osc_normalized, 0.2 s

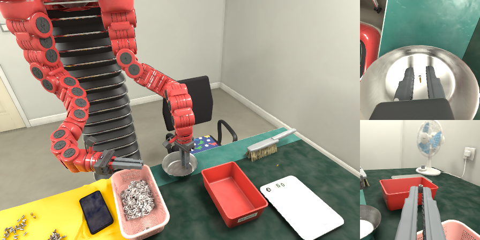R 614 94 183, 50 87 0, 87 -50 0, 6. L 515 293 16, 0 0 -100, 94 35 0, 16. Camera 1141 55 668, -80 29 -53, 36 93 -4

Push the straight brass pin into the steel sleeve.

[0.000, 0.000, 0.000, 0.000, 0.000, 0.000, 1.00, -0.001, -0.003, -0.002, 0.000, 0.000, 0.000, 0.76]
